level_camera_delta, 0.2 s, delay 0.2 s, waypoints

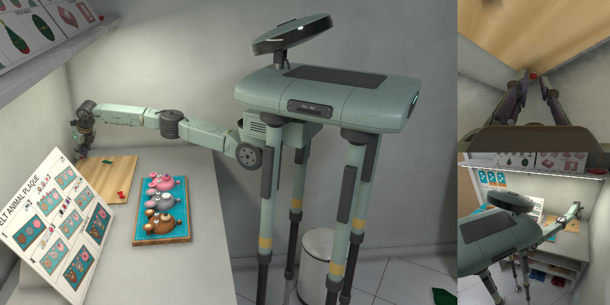R -655 716 1493, -34 91 25, -58 0 -81, 24. Base. Camera 752, 0 43 90, 100 -1 0

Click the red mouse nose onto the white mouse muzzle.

R500502500500499500500 B500500500
